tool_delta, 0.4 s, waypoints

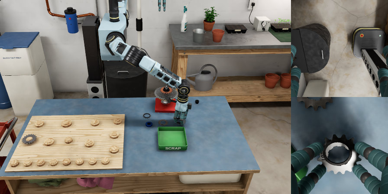R 205 995 1208, -1 100 1, 41 0 91, 41, tips 19 -29 131, 19 28 132, -19 27 131, -19 -28 132. L 129 633 2159, 0 100 0, 0 0 -100, 112, tips 19 66 131, 19 -66 131, -19 -66 131, -19 66 131. Base. Camera 1031, 0 57 82, 100 0 0

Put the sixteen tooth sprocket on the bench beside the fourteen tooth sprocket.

R499499521500499502486t500510498i500485496m500486496r500515496 L499500500
